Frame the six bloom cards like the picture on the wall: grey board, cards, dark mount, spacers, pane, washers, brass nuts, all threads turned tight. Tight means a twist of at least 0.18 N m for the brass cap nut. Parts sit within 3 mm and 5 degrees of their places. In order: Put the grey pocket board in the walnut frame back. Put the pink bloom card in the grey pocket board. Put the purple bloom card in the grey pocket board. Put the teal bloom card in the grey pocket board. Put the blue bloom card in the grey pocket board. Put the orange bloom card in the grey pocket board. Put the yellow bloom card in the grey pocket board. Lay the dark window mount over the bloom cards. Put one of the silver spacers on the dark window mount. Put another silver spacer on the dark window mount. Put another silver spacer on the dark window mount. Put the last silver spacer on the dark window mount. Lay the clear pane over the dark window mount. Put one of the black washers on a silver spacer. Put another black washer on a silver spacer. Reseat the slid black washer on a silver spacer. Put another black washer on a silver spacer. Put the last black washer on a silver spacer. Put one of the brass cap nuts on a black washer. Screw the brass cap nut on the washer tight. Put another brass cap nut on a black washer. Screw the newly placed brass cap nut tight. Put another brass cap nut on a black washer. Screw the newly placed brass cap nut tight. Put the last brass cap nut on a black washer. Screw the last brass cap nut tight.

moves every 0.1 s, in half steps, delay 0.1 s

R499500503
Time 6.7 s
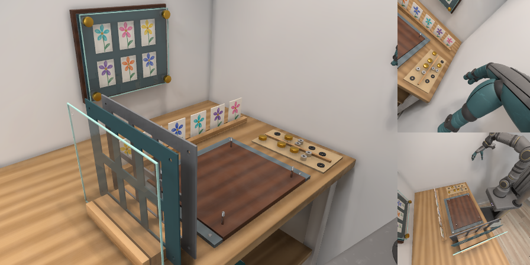C527 R628549437500600500446500584080t513490603i518589604m503590605e608511349

B503501506
B510503521
B518507539
B523509550
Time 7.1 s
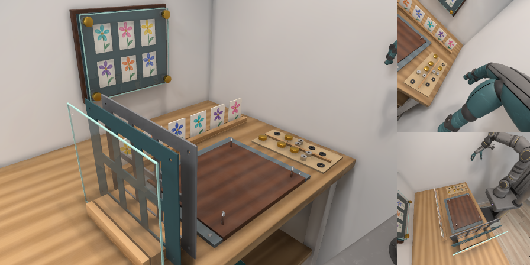C527 R619549440500600500441500581080t513490603i518589604m503590605e604511351

B524509551
B520507543
B512504526
hold
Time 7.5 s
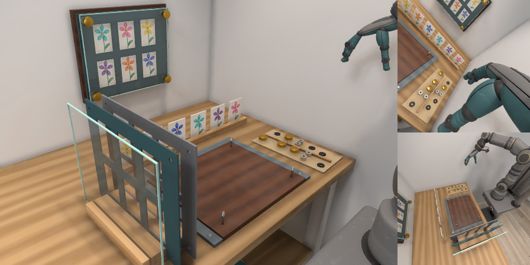C527 R600549445500600500432500573080t513490603i518589604m503590605e597511354

hold
hold
hold
R498500501
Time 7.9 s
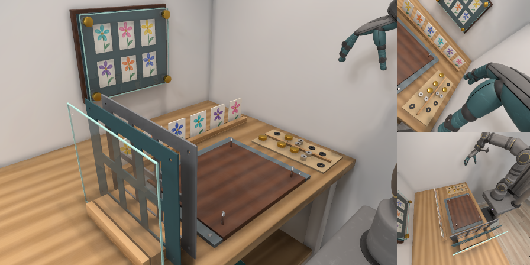C527 R600549445500600500432500573080t513490603i518589604m503590605e596511354

hold
hold
R465518508484506508500t500505501i500495501m500494500
R430538513466512517500t500511501i500489501m500489500
R401554514453518522500t500511501i500488501m500488500
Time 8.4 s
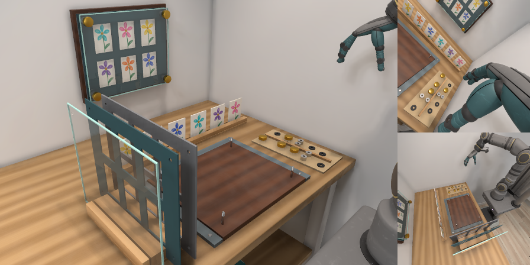C527 R597550445498600496433501574080t513492604i518586605m503586605e596511354

R390558512449520524500t500512500i500489500m500488500
R385558505448522523500t500511500i500489500m500488500
R384558499447522521500t500511500i500489500m500488500
R383558493446524519500t500512500i500489500m500488500
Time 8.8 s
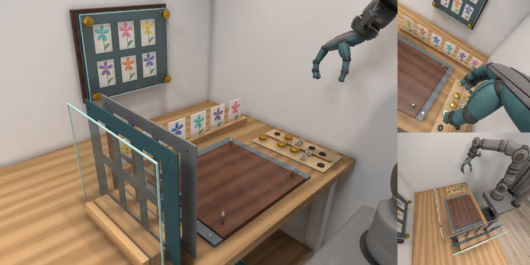C527 R579559445484594469440515579051t513507605i518570606m503571605e597511362

R381556486445524517500t500507500i500496500m500496500
R380554480446526515500t500508499i500494499m500497499
R379554476446526512500t500499500i500497500m500498500
R379554471444526509500t500503500i500496500m500496500
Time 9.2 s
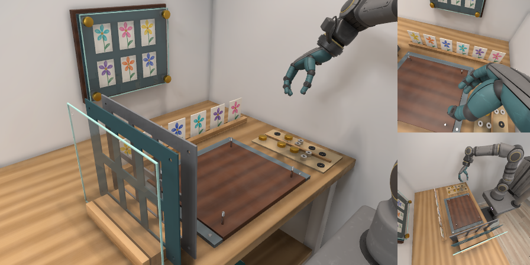C527 R557569441468576443450537578032t513517604i518561605m503563605e596512372

R377552465443526507500t501511498i500493498m500496499
R379550460444528504500t500501500i500499500m500498500
R380550454444528501500t500506499i500496499m500498500
R380548450445528499500t499497501i500503501m500500501
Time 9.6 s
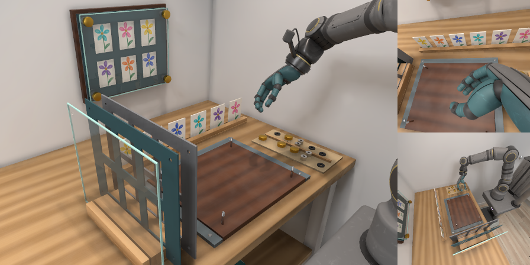C527 R537577435457554428460560569024t513521604i518557605m504559605e594514379

R381548444443528495500
R383546440444528492500
R385544435444528490500i500501500
R389540430446528489500t500499500
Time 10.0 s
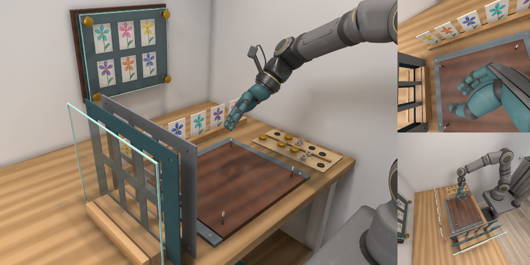C527 R520583426448535422470578555027t512520605i518559605m504559605e590516384

R391538426447528486500
R396538423447528483500
R399536419448528480500
R404532416447528479500
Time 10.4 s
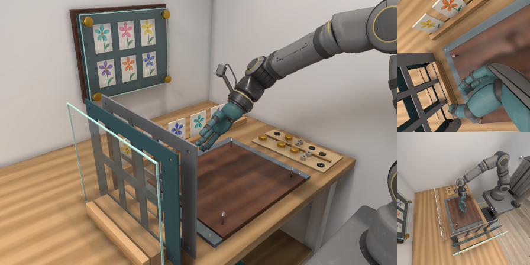C527 R500589412437514424486595529027t512519605i518559605m504559605e582521389

R408530416449526478500
R415524419458522481500e462520511
R423516425470516486500e468516506
R441508442483510492500
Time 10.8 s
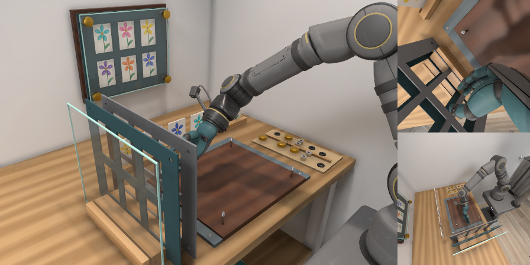C527 R485593399428503430500600505027t512519605i518559605m504559605e576524391

R461502460
R480500479
hold
R496500498
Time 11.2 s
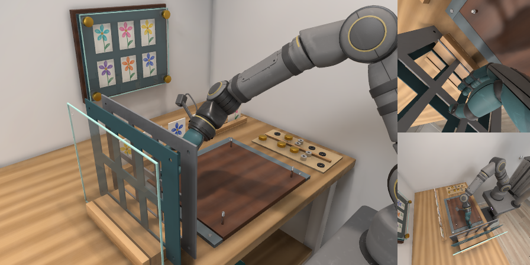C527 R480594394427502432501600501027t512519605i518559605m504559605e574525391

hold
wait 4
R502498503
hold
hold
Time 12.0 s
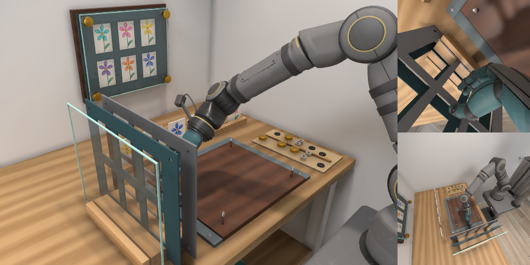C527 R480594394427502432501600502027t512519605i518559605m504559605e574525391

hold
hold
R496500493
R488500484
R484500477
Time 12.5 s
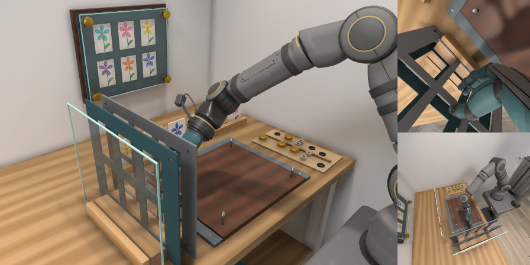C527 R479594393427502432501600502027t512519605i518559605m504559605e573525391

R482500478
R488500484
hold
R498498497
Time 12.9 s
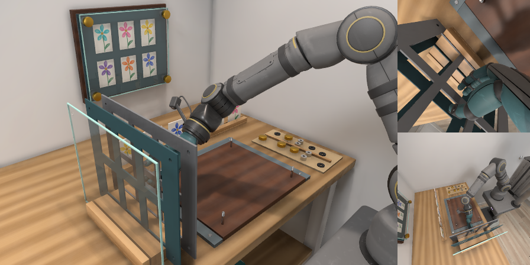C527 R477594390427502432501600502027t512519605i518559605m504559605e572525390

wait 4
R500498500
hold
hold
hold
Rt500503500i500498500m500497500
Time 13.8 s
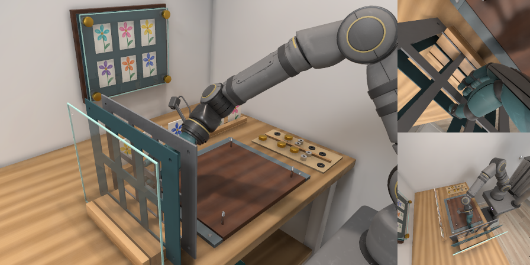C527 R477594390427502432501600502027t512519605i518559605m504559605e572525390

Rt500505500i500496500m500495500
Rt500505500i500496500m500494500
Rt500505500i500496500m500494500
Rt500504500i500496500m500494500
Rt500504500i500496500m500494500
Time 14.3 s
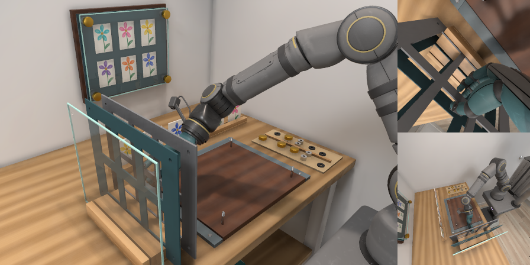C527 R477594390427502432501600502017t513524605i518555605m504553606e572525390

Rt500505500i500495500m500499499
Rt500500499i500495500m500500499
Rt500502500i500498500m500498499
Rt501506498i500497499m500495499
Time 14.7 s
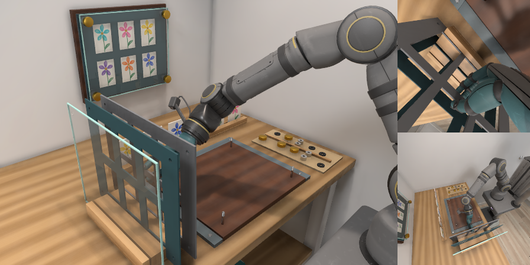C527 R477594390427502432501600502012t513526605i518551606m503552606e572525390

R500484500t501512496i500495497m500494498
R500458500t502516495i499492497m500493498
R501434502t501514495m500493497
R502420503503498501500t501513496
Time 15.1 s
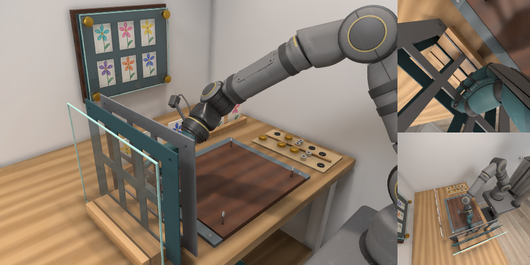C527 R476590390427502432501600502010t513528604i517551605m503550606e573523388

R507422515512494500500i500491497
R513434532528488499500
R521448546543482497500
R528460553552476496500
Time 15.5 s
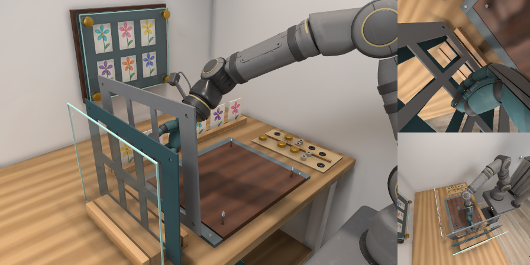C527 R478579392430508429501599510009t513528604i518551605m503550606e576520384

R535474556555474497500
R539484556556470496500
R543494554555470494500
R546502552555468494500
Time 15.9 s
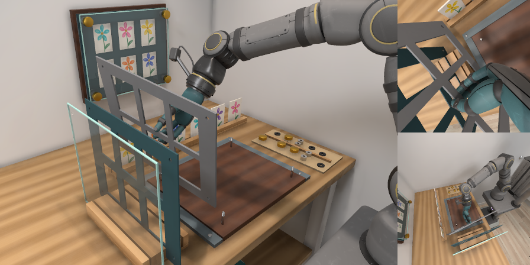C527 R483576401441532426499592540009t513528604i518551605m503550606e577518381

R550510547553468495500
R553516545552466494500
R554522542552466494500t499513496m501494498
R553526540551464492500
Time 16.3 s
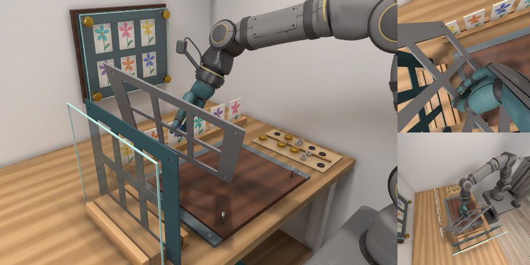C527 R491578408454553429493578562009t513528604i518551605m503550606e579517379

R555532539551464492500
R555534536550462493500
R556538534550462493500
R554540530550460493500
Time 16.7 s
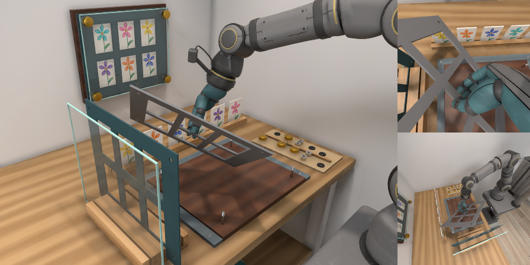C527 R501584415472576441479555581010t512528604i518550605m503551606e583514375

R553540529549460491500
R552540527549460491500
R551540525547460492500
R548540524547458492500
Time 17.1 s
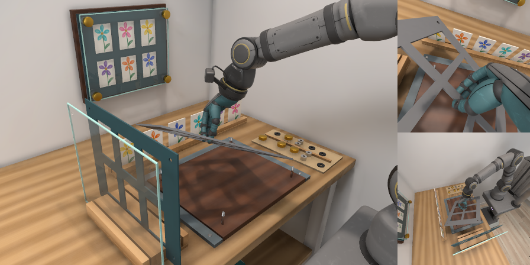C527 R509590420485589457464535586010t512528604i518550605m504551606e585513371

R547542523547458492500t502514495m500493497
R546540521547458492500
R541540517543460494500
R536542516538464493500
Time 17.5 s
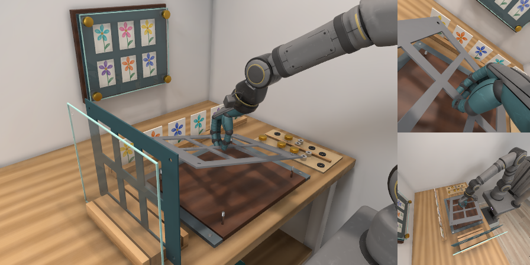C527 R518598425497599483443512581009t512528604i518550605m503550606e588512367

R525548513529472494500
R514558508
R507552503
R503534501
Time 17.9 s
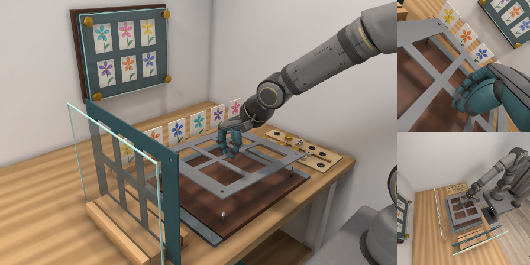C527 R522607427501600499432502573009t512528604i518550605m503550606e587512369

hold
R500504500
hold
hold
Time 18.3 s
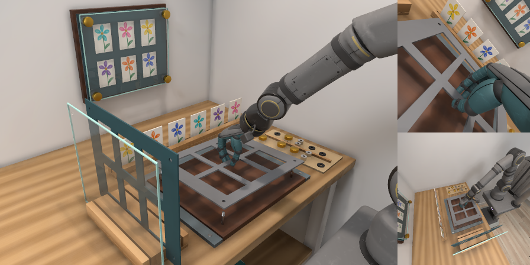C527 R522610427501600499431502573009t512528604i518550605m503550606e586513370

hold
R501510502506500501500
R500518500510498501500
R499522498510496501500
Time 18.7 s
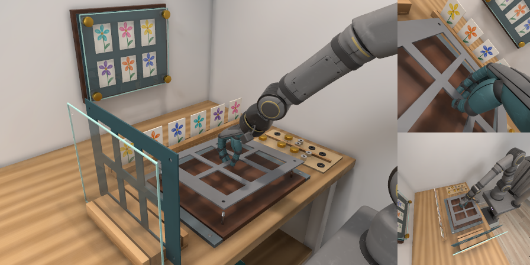C527 R522610427501600500431500573009t512528604i518550605m503550606e585513370

R498520497
R500518500
R500516500
R501512502
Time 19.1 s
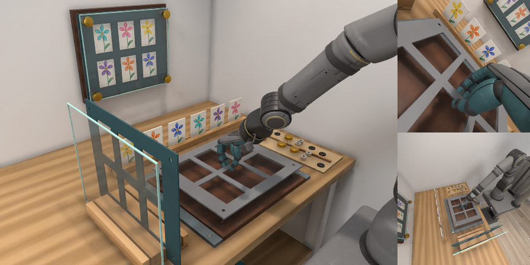C527 R522614427500600504430498572009t512528604i518550605m503550606e582513369

hold
R501502502
hold
hold
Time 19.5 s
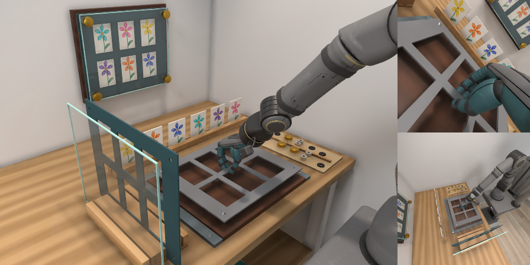C527 R522615427500600504430498572009t512528604i518550605m503550606e580514368

R500506500
R500512500
R500518500498500501500
R501520502
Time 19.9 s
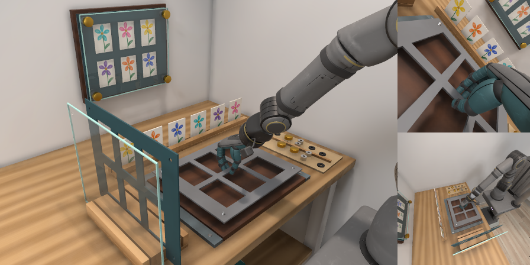C527 R522616427500600504430498572009t512528604i518550605m503550606e579514368

R501522502
R501520502
R499514503
hold
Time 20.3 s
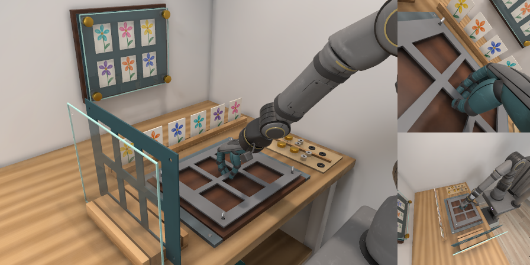C527 R522620427500600503430498572009t512528604i518550605m503550606e576515368

R501502502
hold
hold
hold
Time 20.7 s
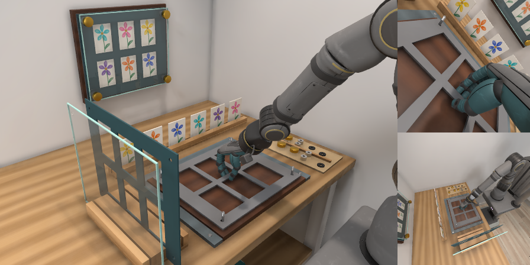C527 R522620427500600503430498572009t513528604i518550605m503550606e575515368

Rt501507498i500496498m500497498
Rt500499500i500499500m500499500
Ri500501500m500501500
Rt500498500i500501500m500502500
Rt500498500i500502500m500503500
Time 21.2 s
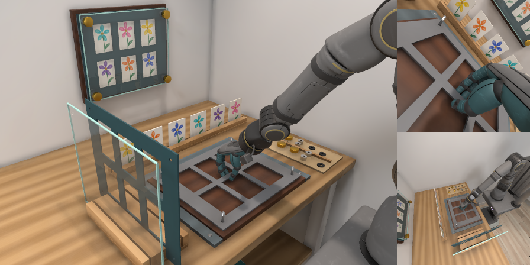C527 R522620427500600503430498572012t513527604i518551605m503551606e575515368

R499496503t500497500i500503500m500503500
R500482500t500494500i500504500m500506500
R499464503i500503500
R501458502t500498500m500502499
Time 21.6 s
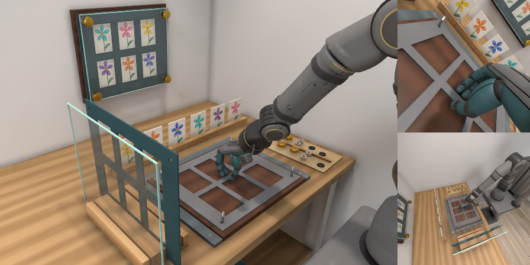C527 R522620427500600503430498572018t512524604i518555605m503555606e576515369

R501460502
R501474502
hold
hold
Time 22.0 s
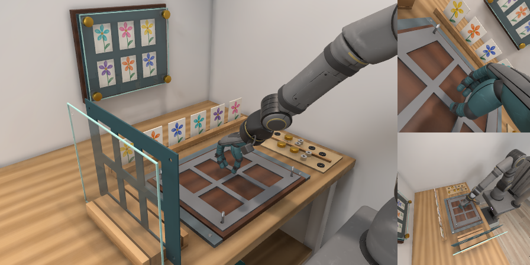C527 R522614427500600503430498572022t512522604i518556605m503557605e583513369

hold
hold
hold
Rt500499500i500502500m500499500
Rt500493502i499510502m501493497
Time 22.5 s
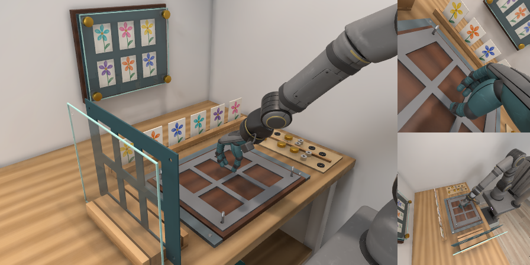C527 R522613427500600503430498572022t512522604i518557605m503557605e583513369

Rt500481502i497521502m501482481
Rt500473500i496527499m502481467
Rt501475497i496522496m501489465
Ri498512497m501497479
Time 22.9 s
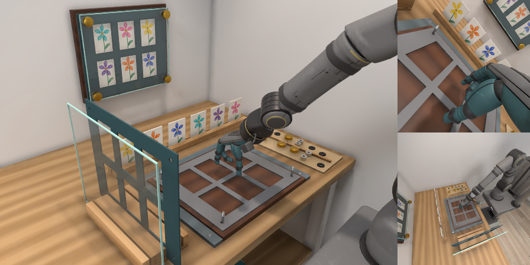C527 R522613427500600503430498572045t512501606i515581607m504537579e583513369

Ri498505498m501500490
Rt500497499m500500496
Rm500500497
R495498508498504501500t500504501i500496501
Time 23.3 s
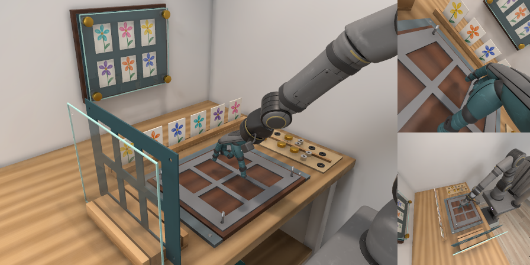C527 R522613427500600503430498572060t513490603i513588604m505537564e583513369

R476496534496520505500
R458494561494540509500e452518525
R444494581494552513500e435526528
R445494590496558517500e432530528
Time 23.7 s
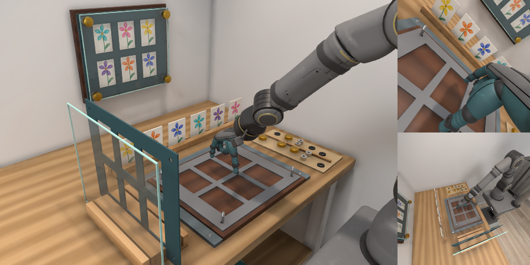C527 R516613434497600500443498582054t513494604i513584605m505537562e578515372

R452494593498558520500e431534521
R459494593500558523500e432536516
R468494593502558527500
R478494594506556529500
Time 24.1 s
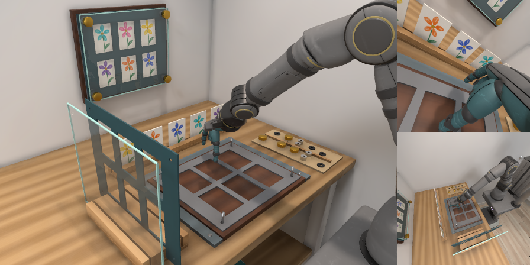C527 R509612447487599501469495595054t513494604i513584605m505537562e569519375

R490496591508554532500
R499498590512552535500
R510498588514550538500
R520498586515548540500
